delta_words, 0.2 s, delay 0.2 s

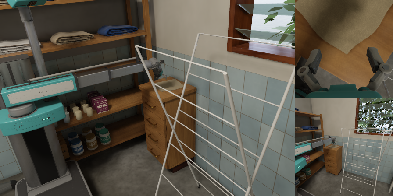R 62 623 1694, 27 80 54, 89 0 -46, 70. Camera 1535, -3 42 91, 100 8 0

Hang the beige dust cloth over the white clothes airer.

R down 46 tipaway 1 tipright 1
